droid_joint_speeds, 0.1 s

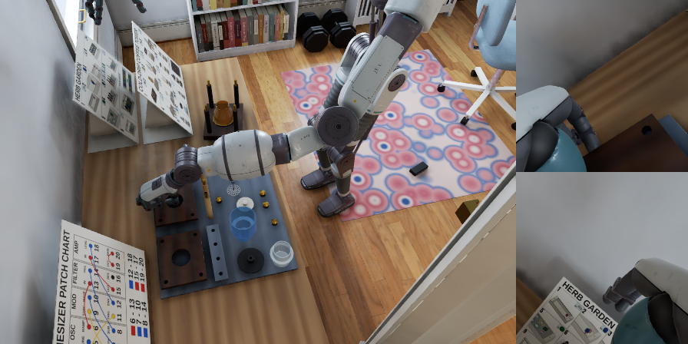R joints 93 45 -71 92 -121 78 -135, 817 -219 462, 0 0 -100, 100 0 0, 119, tips 21 -14 152, 30 130 154, 6 130 155. L joints 57 24 -47 53 41 -44 9, 900 228 23, 3 0 -100, -98 19 -3, 18, tips 25 -31 133, 25 -84 135, 9 -54 85. Torso joints 557. Base. Camera 881 1011 1162, -24 -55 -80, -91 41 -1

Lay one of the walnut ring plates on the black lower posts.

[0.00, 0.00, 0.00, 0.00, 0.00, 0.00, 0.00, 0.00, 0.000, 0.000, 0.000, 0.000, 0.000, 0.000, 0.000, 0.000, 0.000, 0.03, 0.09, 0.04, 0.25, -0.03, -0.21, 0.09, 0.97, 0.000, 0.000, 0.000, 0.000, 0.000, 0.000, 0.000, 0.000, -0.014, 0.001, 0.000, 0.000, 0.00]
